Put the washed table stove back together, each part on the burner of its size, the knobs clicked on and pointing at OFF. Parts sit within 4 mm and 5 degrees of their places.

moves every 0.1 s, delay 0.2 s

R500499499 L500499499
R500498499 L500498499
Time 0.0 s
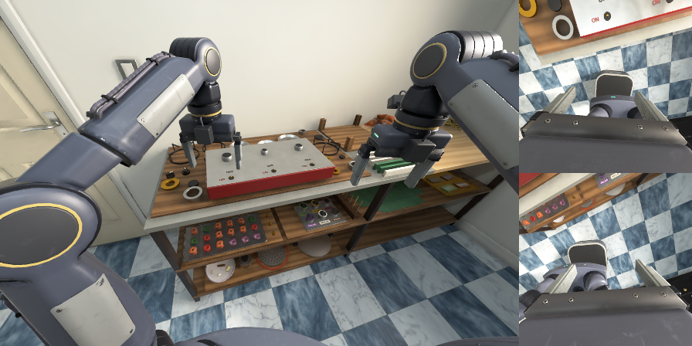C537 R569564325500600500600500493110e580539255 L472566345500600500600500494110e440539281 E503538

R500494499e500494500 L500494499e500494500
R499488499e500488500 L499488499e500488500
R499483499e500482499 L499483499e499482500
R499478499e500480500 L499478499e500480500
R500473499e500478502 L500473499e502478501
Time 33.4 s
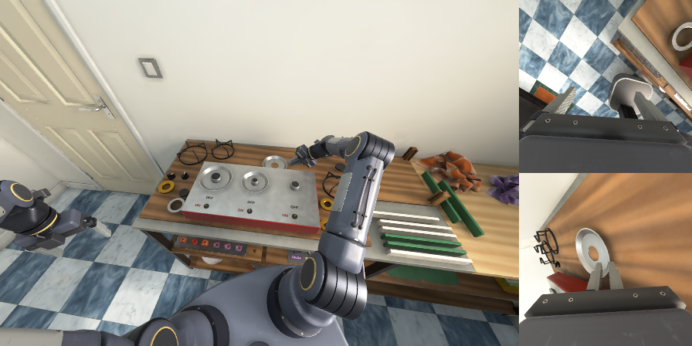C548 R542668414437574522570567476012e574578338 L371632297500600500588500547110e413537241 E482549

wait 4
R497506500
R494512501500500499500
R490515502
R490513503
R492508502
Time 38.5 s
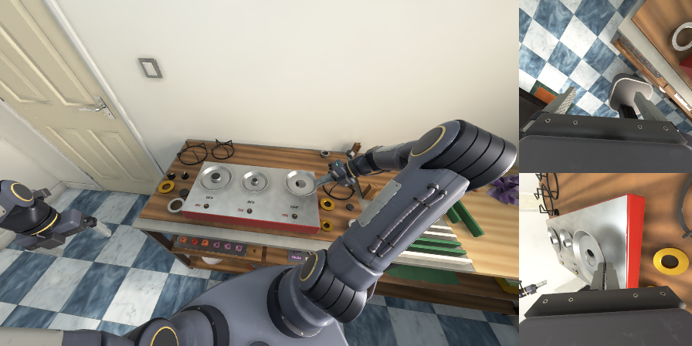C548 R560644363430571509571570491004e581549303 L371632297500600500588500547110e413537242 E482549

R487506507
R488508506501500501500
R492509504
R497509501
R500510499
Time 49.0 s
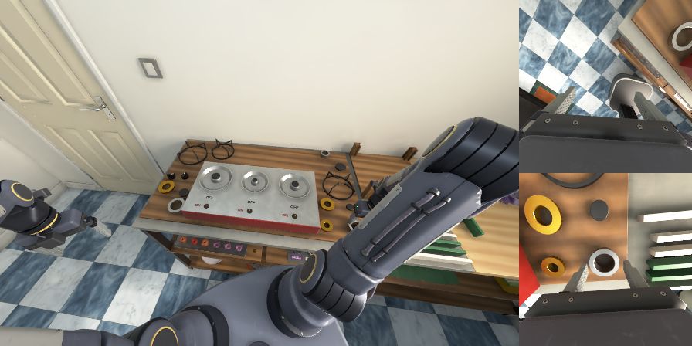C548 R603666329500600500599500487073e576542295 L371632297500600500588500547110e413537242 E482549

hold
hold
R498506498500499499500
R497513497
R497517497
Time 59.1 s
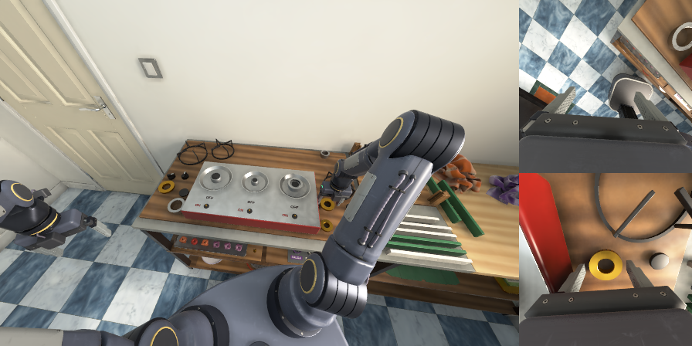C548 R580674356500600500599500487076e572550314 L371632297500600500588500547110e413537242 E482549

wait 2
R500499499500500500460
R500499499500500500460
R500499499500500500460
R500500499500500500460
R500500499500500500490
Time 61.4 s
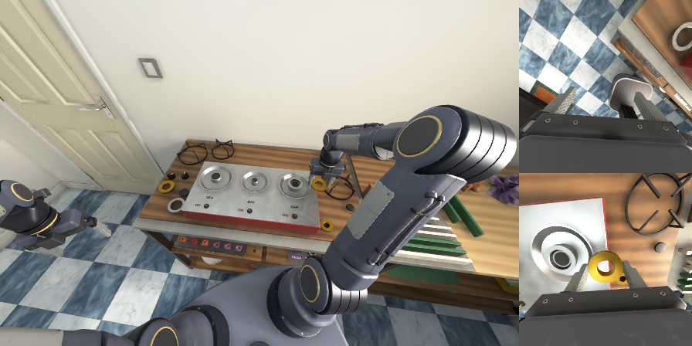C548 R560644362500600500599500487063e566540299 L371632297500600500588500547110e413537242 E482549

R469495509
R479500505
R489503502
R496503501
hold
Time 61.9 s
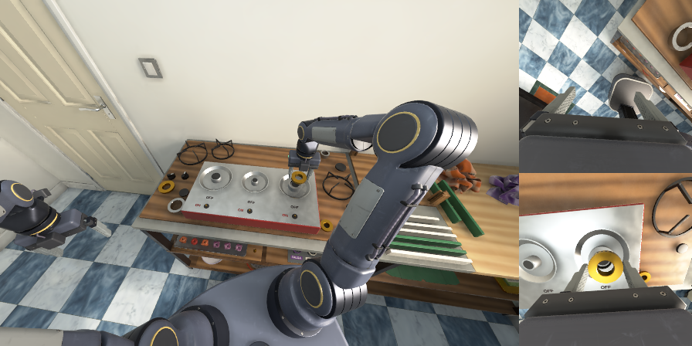C548 R541641368500600500599500487063e560541305 L371632297500600500588500547110e413537242 E482549

hold
hold
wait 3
R500504497500501500500
R500510496
R501511497
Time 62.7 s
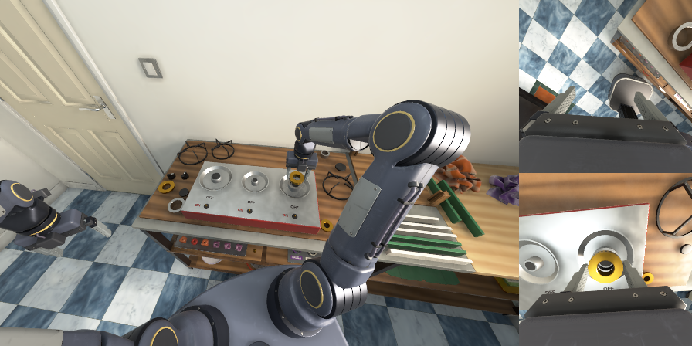C548 R540642368500600500599500487063e560541305 L371632297500600500588500547110e413537242 E482549

R501509498501500500500
R501507499
R500505499
R500504499
hold
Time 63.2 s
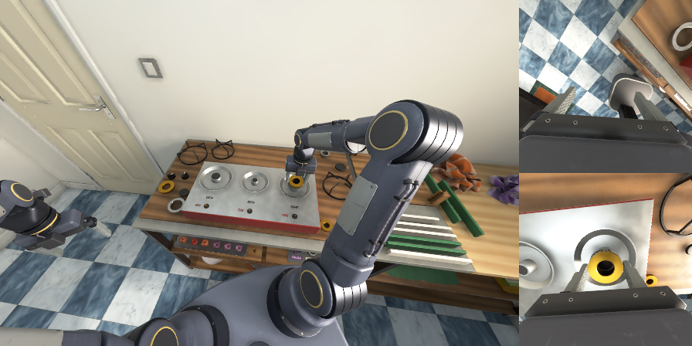C548 R540647368500600501599500486063e560542307 L371632297500600500588500547110e413537242 E482549

R501500499
hold
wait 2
R500500499500500500513 L500500499500500500480
hold
hold
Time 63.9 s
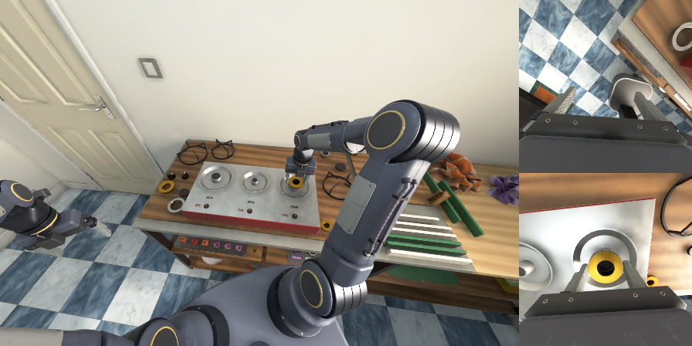C548 R540648368500600501599500486063e559542308 L371632297500600500588500547110e413537242 E482549

L501499499
hold
hold
R502496499 L502501502
R503489498500499500500 L505504507500499500500
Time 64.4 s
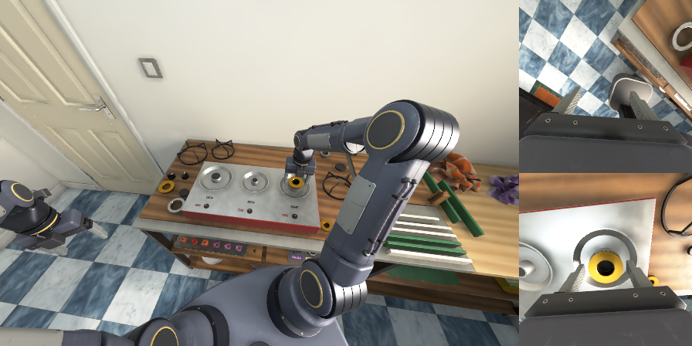C548 R540648368500600501599500486076e559542308 L371632297500600500588500547090e413537242 E482549

R511483497500497500500 L510509515500498500500
R523480494500493500500 L516514524500497500500
R535479492500489500500 L521519531500497500500
R542478490500487500500 L524521536501496500500
R541480490500487499500 L524522538501496500500
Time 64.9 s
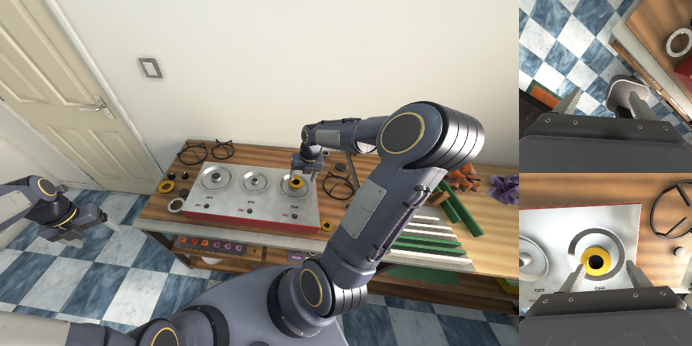C548 R547641366500600501600500494076e562540303 L376637305500600499587500550090e412538247 E482549

R535483491500489499500 L525523539500496500500
R523489494500492500500 L525523539500496500500
R515493496500495500500 L525524540501496500500
R508496497 L525523539501496500500
L524523538501495500500
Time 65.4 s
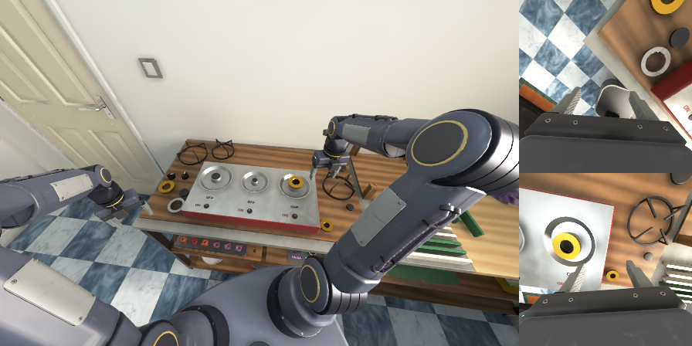C548 R564633362500600501599500513076e567538293 L389649326500600499583500556090e412543266 E482549

L525523538500495500500
L524522537501496500500
L522520534501497500500
L516515525501497500500
L511510517
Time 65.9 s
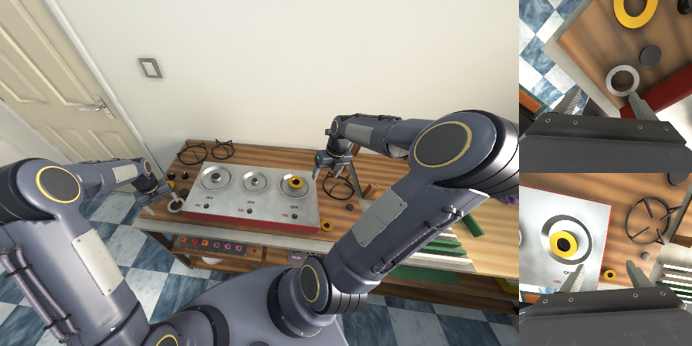C548 R565632362500600501599500514076e567538291 L402662346500600500578500563090e416553286 E482549

L506505510
L503502504
hold
hold
L499500499
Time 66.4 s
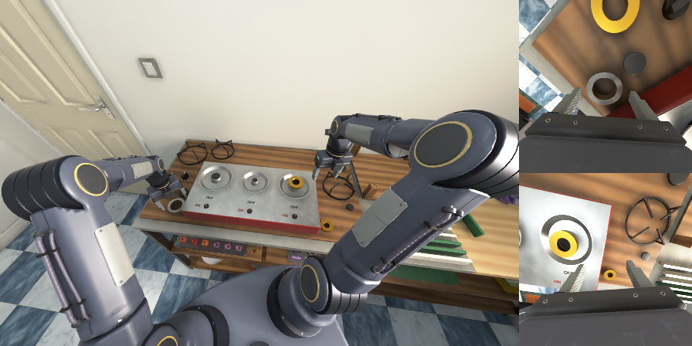C548 R565632362500600501599500514076e567538291 L407666354500600500576500565090e419558294 E482549

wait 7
L499499499
hold
hold
hold
L500506497500499500500
L500513496
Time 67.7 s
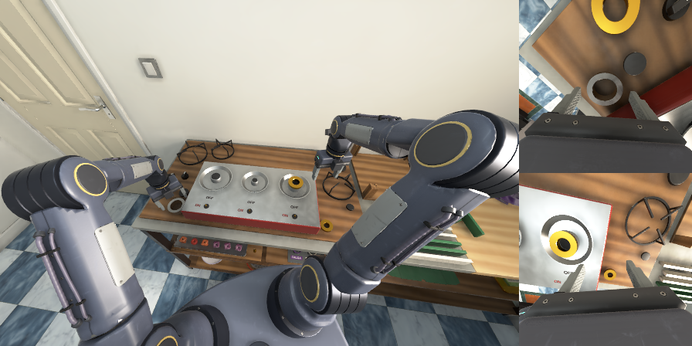C548 R565632362500600501599500514076e567538291 L406666354500600500576500564090e419558294 E482549

L500517497
L500516499
L500512499
L500506499500500500500
hold
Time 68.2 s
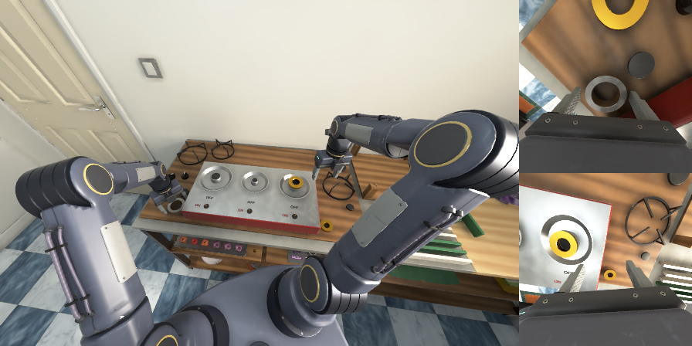C548 R565632362500600501599500514076e567538291 L406673353500600500576500565090e418561296 E482549

L500500499
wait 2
L500499499500500500460
L500499499500500500460
L500499499500500500460
L499499499500500500460
L499499499500500500490
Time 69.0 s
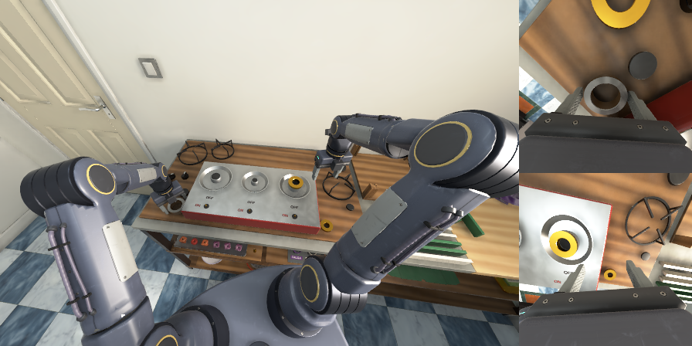C548 R565632362500600501599500514076e567538291 L406674353500600500576500565076e418562297 E482549

L500499499500500500490
L500495499500500500490
L500488499
L500476499
L500463499
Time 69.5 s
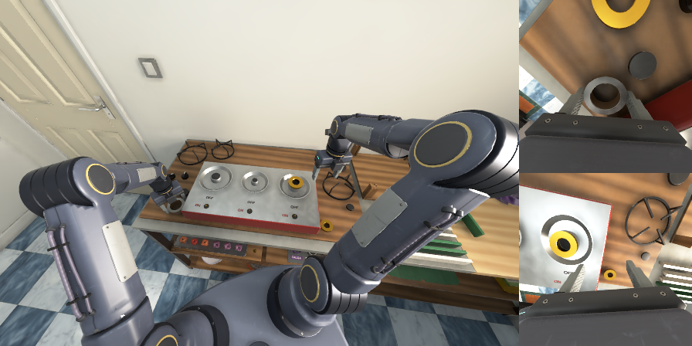C548 R565633362500600501599500514076e567538291 L406673353500600499576500565075e418562297 E482549

L502456501
L506457503
L514464507
L521470511
L530476517
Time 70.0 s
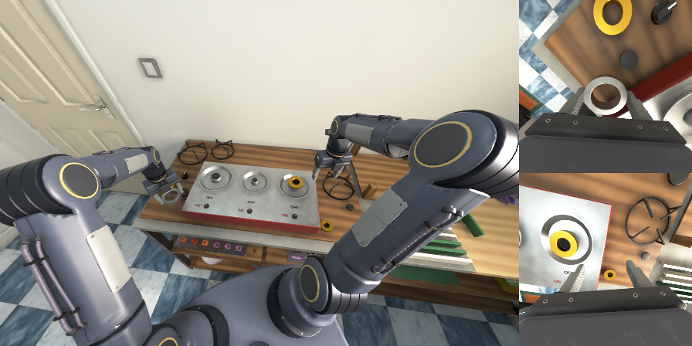C548 R565632362500600501599500514076e567538291 L408654354500600500576500565075e420554290 E482549

L538483521
L544488525
L546490526
L548490527
L548491526
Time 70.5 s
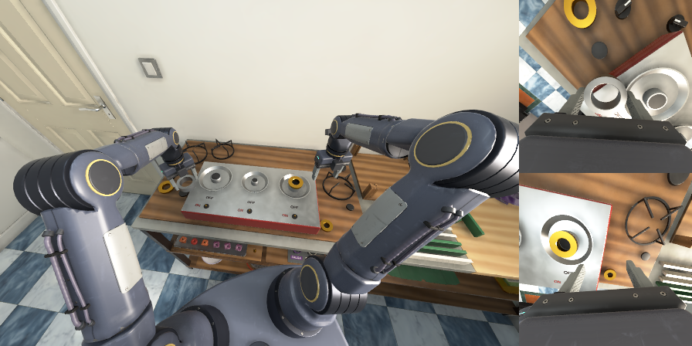C548 R565632362500600501599500514076e567538291 L427644365500600499576501565075e429553293 E482549

L543494524
L535498520
L523501513
L514503506
L505503502
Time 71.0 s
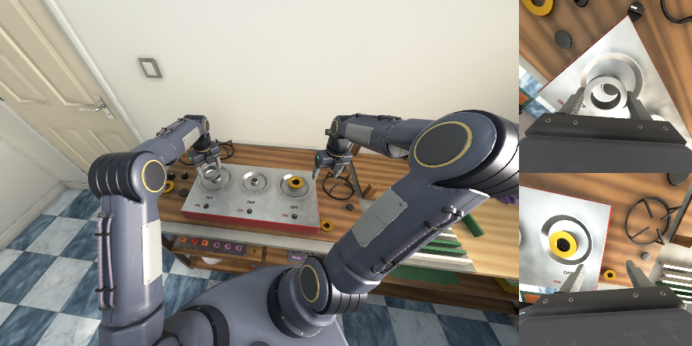C548 R565633362500600501599500514076e567538291 L448642378500600499576501565075e442561302 E482549

hold
hold
hold
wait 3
L498504498501501500500
L497510497
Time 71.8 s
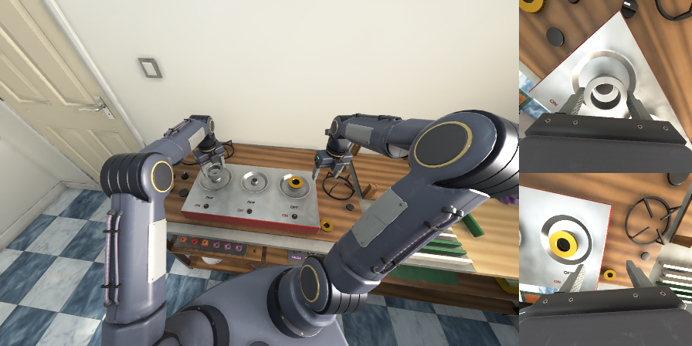C548 R565633362500600501599500514076e567538291 L451643379500600500576500565075e444563304 E482549

L498512497
L499511498
L499510499
L499510499
L500508499
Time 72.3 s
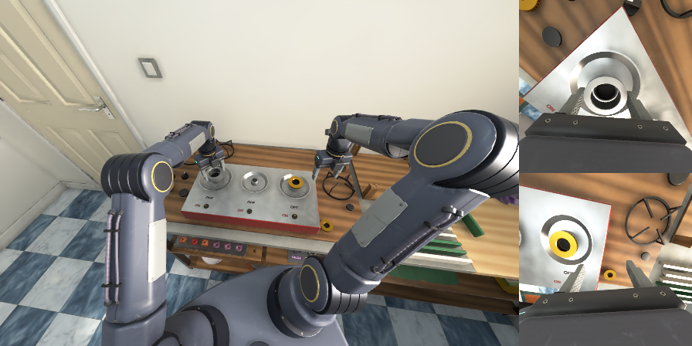C548 R565633362500600501599500514076e567538291 L450649379500600500576500565075e443564304 E482549

L500506499
L500503499
L499502498
hold
hold
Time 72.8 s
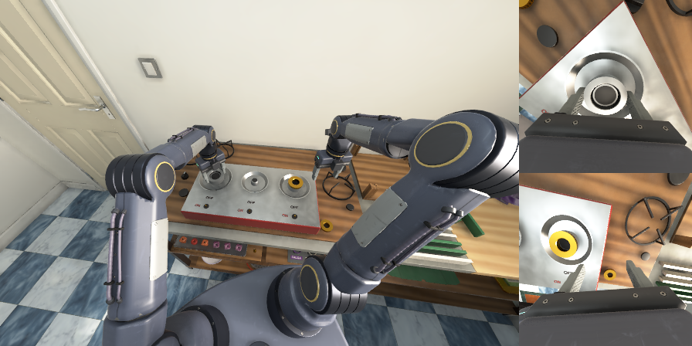C548 R565633362500600501599500514076e567538291 L450653379500600500576500565075e443566305 E482549

hold
L500500499500500500513
hold
hold
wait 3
L499495499
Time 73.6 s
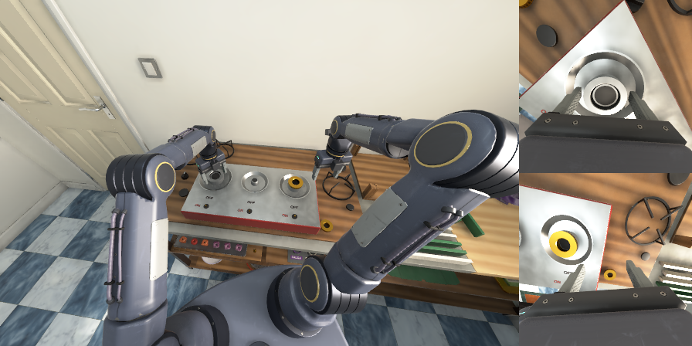C548 R565633362500600501599500514076e567538291 L451653379500600500576500565088e443566306 E482549

L498488499
L496483499
L491480498
L483482499
L475488500
L466496500
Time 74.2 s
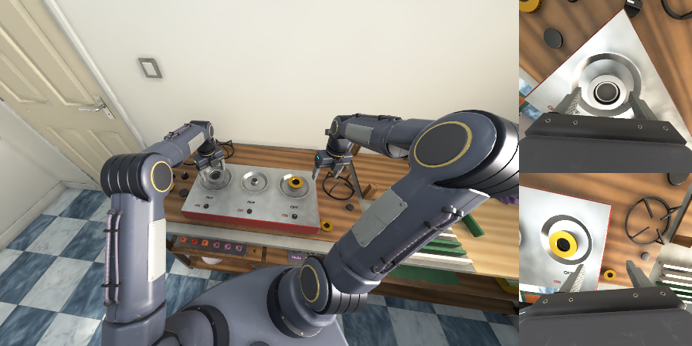C548 R565633362500600501599500514076e567538291 L449647379500600500576500565088e442564304 E482549

L458502500
L452507500
L449512501
L448516501
L448518501
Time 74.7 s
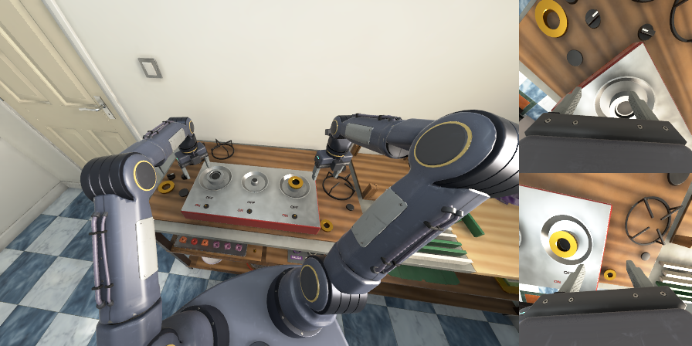C548 R565633362500600501599500514076e567538291 L430645380500600500576500565088e433565304 E482549

L450519500
L450520500
L452521501
L453523501
L460523500
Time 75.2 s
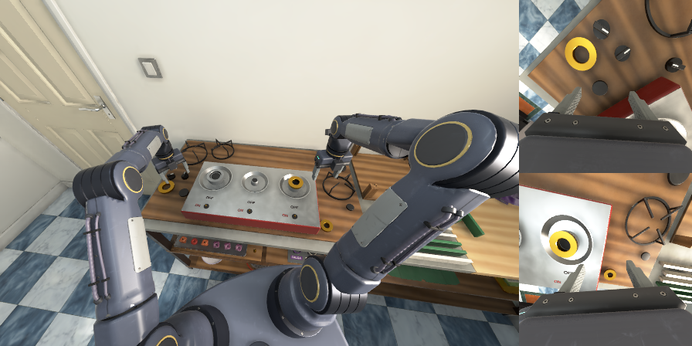C548 R565632362500600501599500514076e567538291 L403655381500600500576500565088e421575307 E482549

L470521500
L482516500
L491511499
L497506499
hold
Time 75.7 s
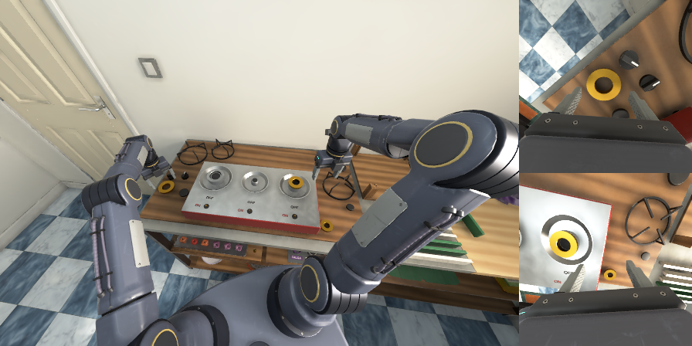C548 R565632361500600501599500514076e567538291 L385667381500600500576500565088e412589310 E482549

hold
hold
hold
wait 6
L501505498
L501511498
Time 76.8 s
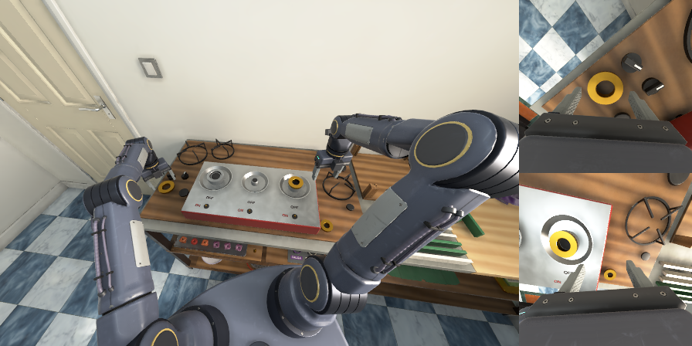C548 R565632361500600501599500514076e567538291 L384668381500600500576500565088e411590310 E482549

L501514498
L500513499501499500500
L500510499
L500507498
hold
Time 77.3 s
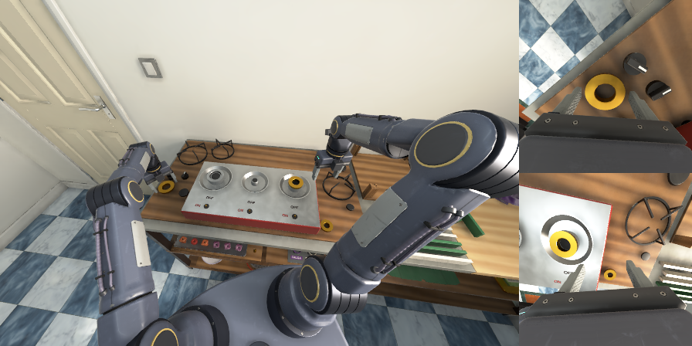C548 R565632361500600501599500514076e567538291 L384674381500600501576500565088e411592311 E482549

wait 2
L500499499500500500460
L500499499500500500460
L500499499500500500460
hold
L500499499500500500460
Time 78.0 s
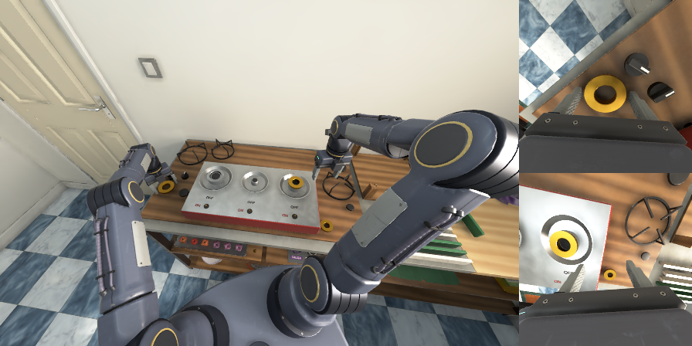C548 R565632361500600501599500514076e567538291 L384676381500600501576500565088e411593311 E482549

L500499499500500500490
L500496499500500500490
L501489499500500500490
L504480499
L509474498
L516470498
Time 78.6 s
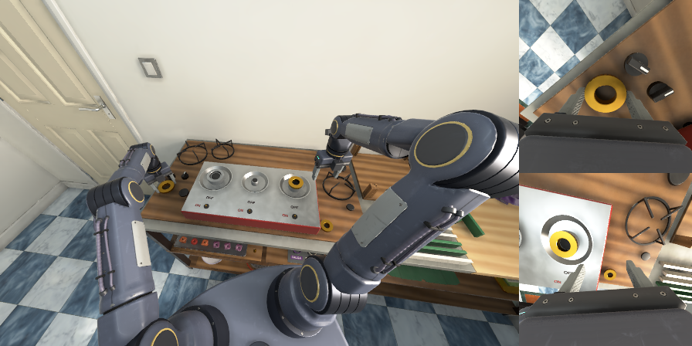C548 R565632361500600501599500514076e567538291 L384674381500600500576500565075e411592310 E482549

L523469499
L531470499
L537472498
L542473498
L545475498
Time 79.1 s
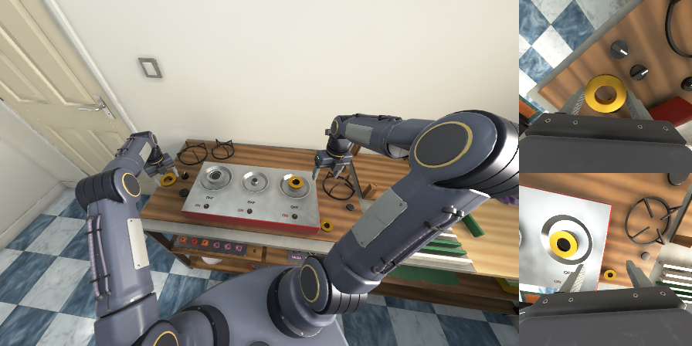C548 R565632361500600501599500514076e567538291 L394660381500600501576500565075e417580308 E482549

L547477498
L548479497
L548480498
L549481498
L549483498
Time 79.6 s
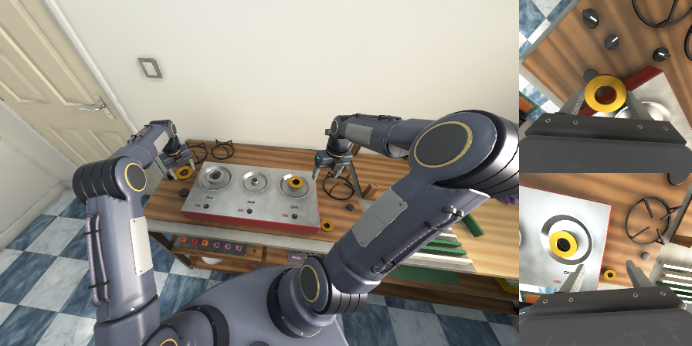C548 R565633361500600501599500514076e567538291 L418647380500600501576500565075e428568305 E482549

L548485498
L543490498
L534496498
L522501498
L511504499
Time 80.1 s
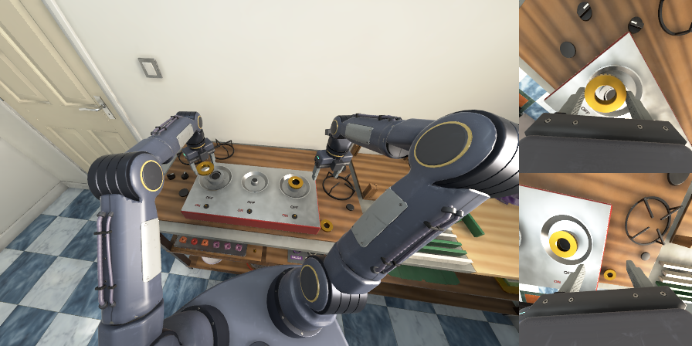C548 R565633362500600501599500514076e567538291 L443640380500600500576500565075e440563303 E482549

L503503499
L500501498
L500499498
hold
L500499499500501500500
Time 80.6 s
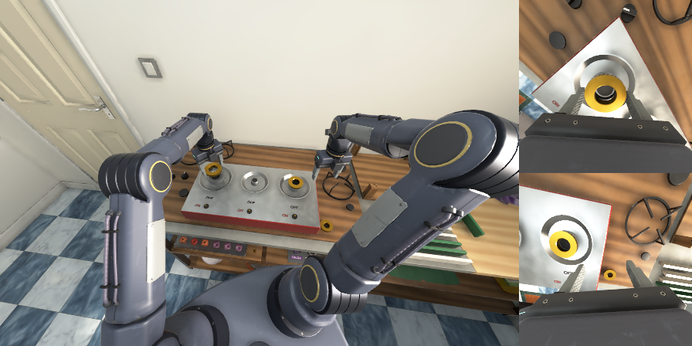C548 R565633362500600501599500514076e567538291 L450642380500600500576500565075e443563304 E482549

L499499499
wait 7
L499499498
hold
hold
hold
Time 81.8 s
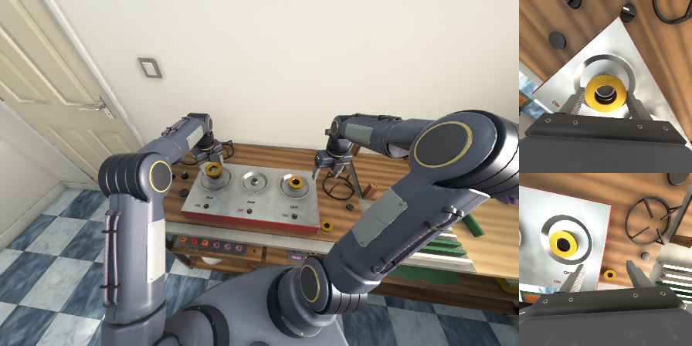C548 R565633362500600501599500514076e567538291 L450642380500600500576500565075e443563304 E482549

L501504496
L502510494501499500500
L501511495
L500508497
L499507499
L499506499
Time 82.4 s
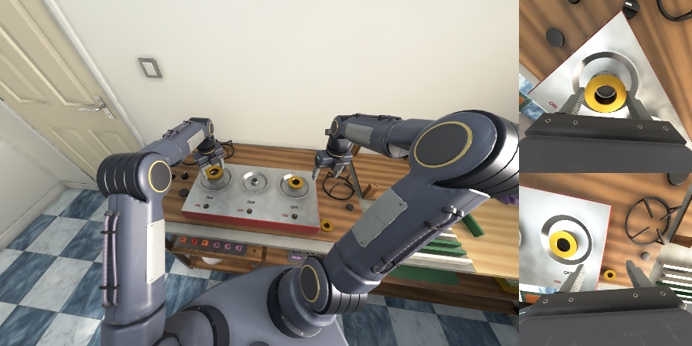C548 R565633362500600501599500514076e567538291 L450645379500600501576499565075e443563303 E482549

L500503499
L500501498
hold
hold
hold
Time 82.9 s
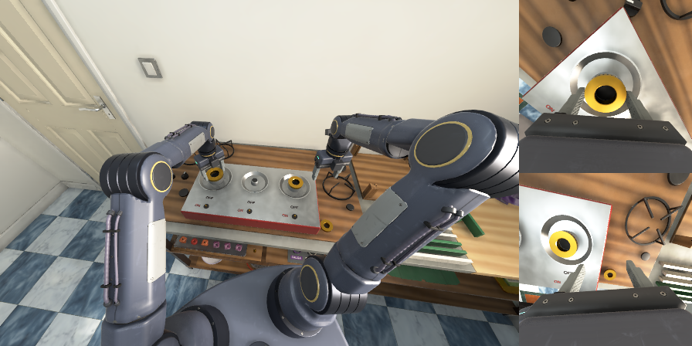C548 R565633362500600501599500514076e567538291 L450649378500600501576499565075e443564304 E482549

R499499499500500500496 L499499499500500500513
hold
hold
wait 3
R502501502500499500500 L499496498
R507503507501498500500 L498490496
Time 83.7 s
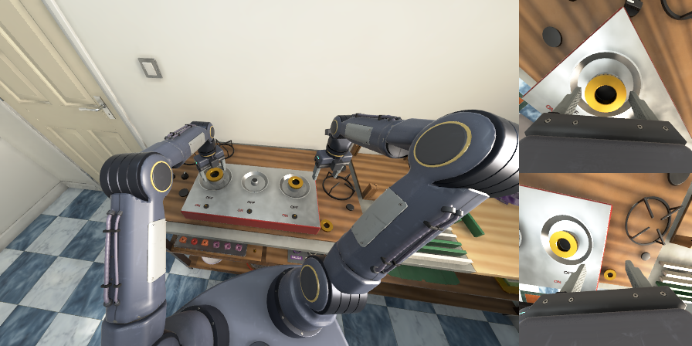C548 R565633362500600501599500514072e567538291 L450648379500600501576500565088e443564304 E482549

R514508515502497500500 L492485490500501500500
R522513524503496500500 L482483481
R528517531503494501500 L471484471500502500500
R532518535504493501500 L465488464500503500500
R534520537505493501500 L461490460500503500500
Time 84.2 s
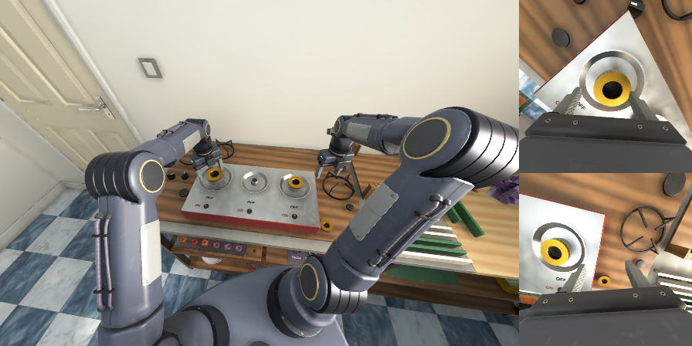C548 R573637370500600503598500519072e568542301 L445642373500600501577499564088e439556297 E482549

R534520538505493501500 L460493458500503500500
R533520538505492501500 L460495458499503500500
R533520539505492501500 L460495458499503500500
R534521539505493501500 L460495459500503500500
R533521538505493501500 L461495459500503500500
